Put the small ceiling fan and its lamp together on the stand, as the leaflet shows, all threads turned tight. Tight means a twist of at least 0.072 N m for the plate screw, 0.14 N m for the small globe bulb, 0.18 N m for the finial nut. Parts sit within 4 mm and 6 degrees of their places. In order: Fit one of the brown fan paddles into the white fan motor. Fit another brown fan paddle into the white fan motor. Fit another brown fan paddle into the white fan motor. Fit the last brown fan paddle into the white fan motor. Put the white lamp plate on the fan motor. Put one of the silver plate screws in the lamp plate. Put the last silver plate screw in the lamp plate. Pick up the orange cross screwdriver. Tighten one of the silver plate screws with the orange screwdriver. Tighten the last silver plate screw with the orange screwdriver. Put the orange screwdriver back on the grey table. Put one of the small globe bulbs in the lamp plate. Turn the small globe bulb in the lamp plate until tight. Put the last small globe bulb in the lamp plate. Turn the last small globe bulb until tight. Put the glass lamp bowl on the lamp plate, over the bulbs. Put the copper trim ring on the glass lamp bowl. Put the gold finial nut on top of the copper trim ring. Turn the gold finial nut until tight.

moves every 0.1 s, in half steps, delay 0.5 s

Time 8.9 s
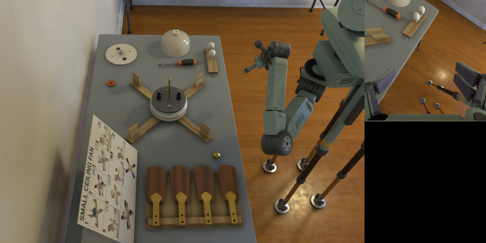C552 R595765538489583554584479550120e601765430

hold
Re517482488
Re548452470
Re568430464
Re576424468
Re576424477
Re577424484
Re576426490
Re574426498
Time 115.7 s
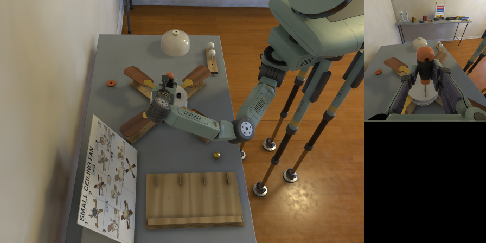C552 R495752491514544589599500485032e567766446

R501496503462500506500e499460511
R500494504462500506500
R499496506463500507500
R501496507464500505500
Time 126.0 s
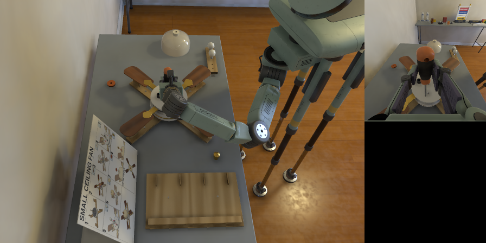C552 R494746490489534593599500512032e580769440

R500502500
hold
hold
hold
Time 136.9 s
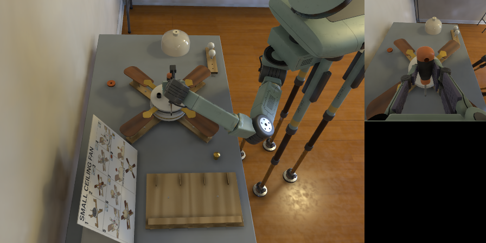C552 R498752490492566575599500511032e581756439

R498496504536500504500
R498502504530500503500
R498506504521500502500
R499508502513500502500
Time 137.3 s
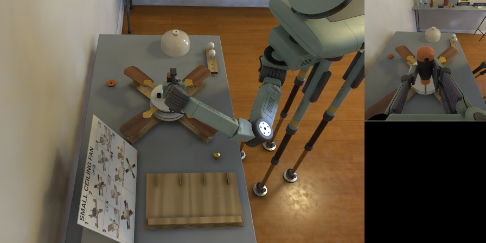C552 R498750490491550586599500511032e582764439

R499510502506500501500
R500510500
R500510500
R500508500
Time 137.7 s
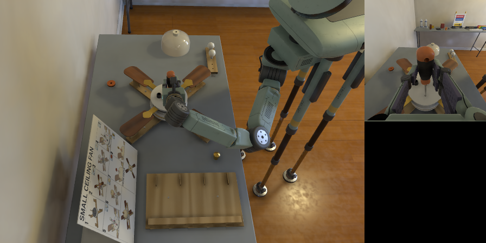C552 R497750491490532594599500511032e582773439

R500506500e505498498
R500504500
hold
hold
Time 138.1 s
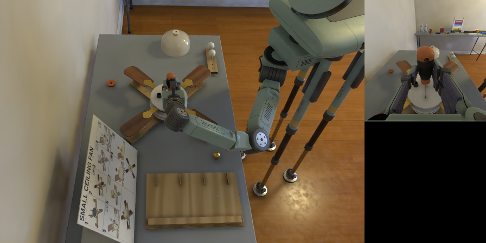C552 R497752491490527596599500511032e583778440

R500502500
hold
R500504500
hold
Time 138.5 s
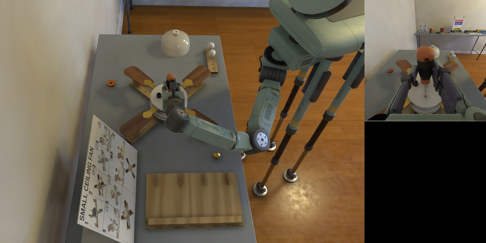C552 R497753491490528596599500511032e583778440

hold
R499504502
hold
hold
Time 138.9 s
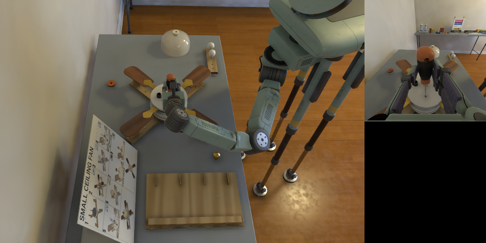C552 R497753491490528596599500511032e583778440

hold
R497506501
R498506499497500501500
R498506499496500500500
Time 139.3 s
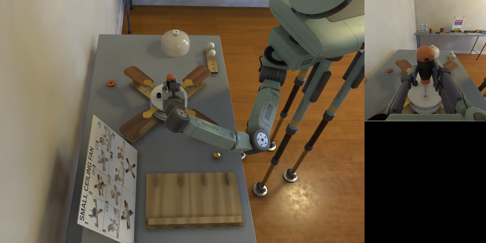C552 R497753491490528596599500511032e583778440

R498504499491500500500
R499504497487500498500
R501504498483500498500
R501504498481500498500
R501502498479500497500
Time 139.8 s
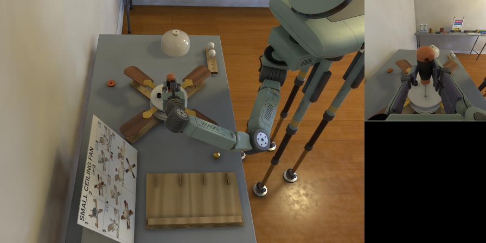C552 R497753491490528595599500511033e583778440

R501502498479500497500
R501502498482500496500
R501502498484500497500
R501502498488500497500
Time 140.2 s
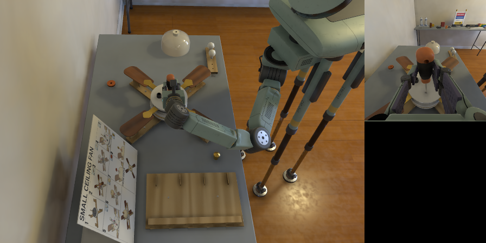C552 R497753490490536593599500511033e583774439

hold
R502502501496502498500
hold
hold
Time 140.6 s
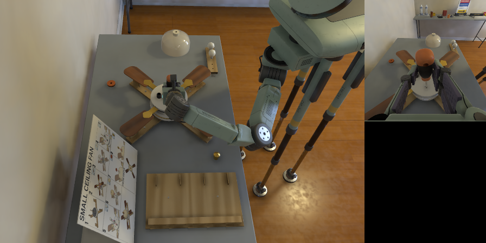C552 R497753490490547587599501511033e583768439

hold
R500504500
hold
R500504500495500497500
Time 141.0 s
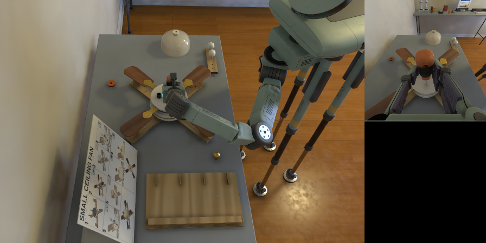C552 R497753490490551586599501511032e583765439

R500504500491500496500
R500504500487500496500
R500504500482500496500
R500502500476500495500
R499502502471500495500
R499502502469500496500
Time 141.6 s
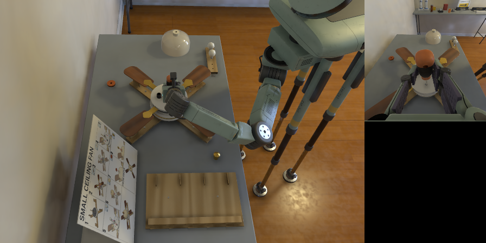C552 R497753490490552585599501511032e582765439

R501502503469500496500
R501502503470502494500
R499504502470500494500
R498504504469500496500
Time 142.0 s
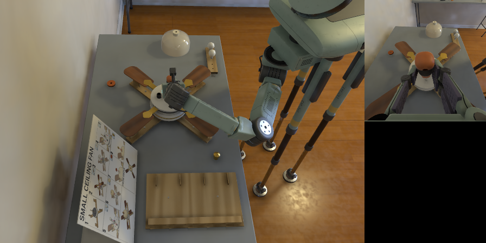C552 R497753490491565575599500511032e581757439

R500504504469500496500
R500504504469500496500
R500506504469500496500e494450517
R499506506468500498500
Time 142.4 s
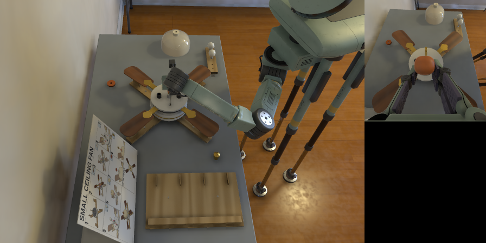C552 R497752490493578562599500511032e580749441

R498506508469500496500
R497508510469500496500
R497508510470500497500
R498508513470500497500
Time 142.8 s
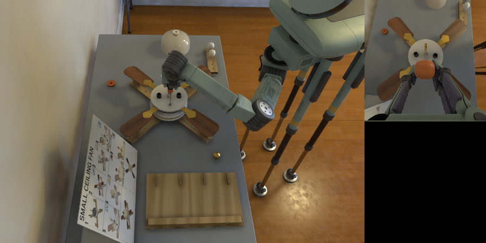C552 R497751491495590544599500511032e578739443

R498508513470500497500
R498510513470500497500
R497510512477500498500
R498510508484500497500
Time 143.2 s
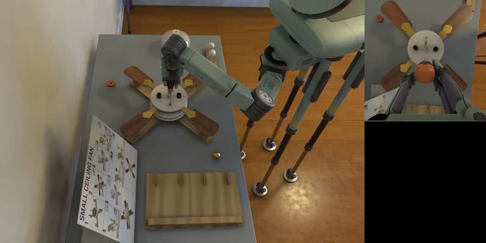C552 R497751493497597524599500511032e576730448

R498510504487500498500
hold
R498510499498500499504
hold
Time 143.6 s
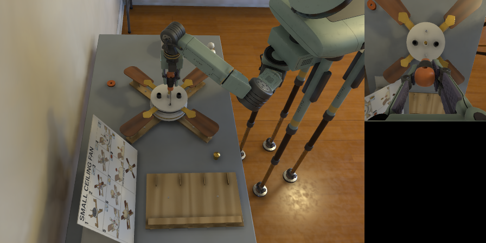C552 R497751496499600505599500511032e573722453

hold
hold
hold
hold
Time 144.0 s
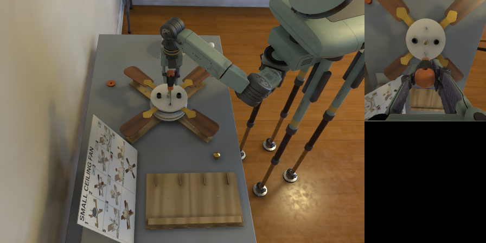C552 R497751497500600499599500511031e571719456

R497510501
R496510503
R495508502502500501500
R495508502504500500500
R495508502
R496508503
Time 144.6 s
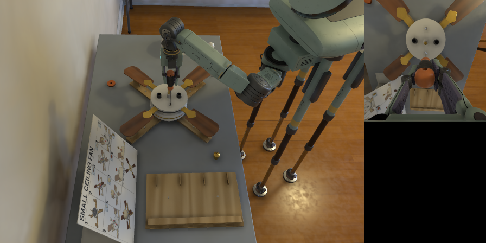C552 R497751497500600499599500511031e571719456

hold
hold
R497506501
R496504503
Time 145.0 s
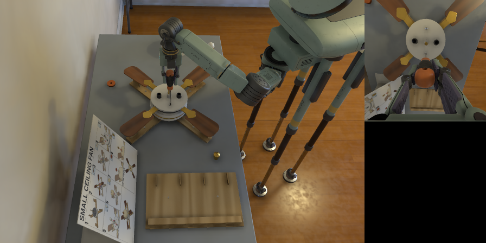C552 R496751497501600499599499511031e570719456

hold
R497502505
hold
hold
hold
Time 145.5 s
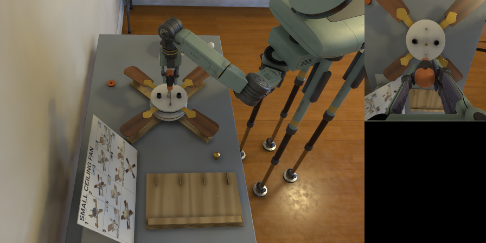C552 R496751497501600499599499511031e570719456

R497504501503488504500
R497504501503474504500
R497504501501458503500
R496504500501446503500
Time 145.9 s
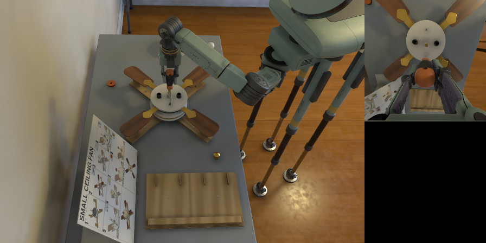C552 R496751498501600499599499511031e570719457

R496504500501438503500e502502496
R496504500501430503500
R496504500501426503500e504496500
R498504499501426503500e503508495
